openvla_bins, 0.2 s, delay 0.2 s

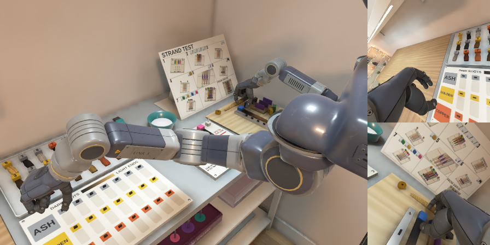R 266 -89 1308, -4 83 56, -71 -42 57, 24, tips 15 19 124, 15 74 126, 6 43 74, -10 40 66, -22 39 59. L -291 185 641, -3 83 56, 100 4 0, 34, tips 15 -23 124, 24 -71 125, 6 -71 125, -10 -40 66, -22 -39 60. Base. Camera 692, 3 -83 -56

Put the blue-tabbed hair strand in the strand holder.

127 133 131 128 128 127 33 128 131 128 128 125 128 128 128 128 128 128 128 128 128 128 128 128 128 128 128 128 90 128 128 128 128 128 128 128 128 128 128 128 128 128 128 128 128 128 128
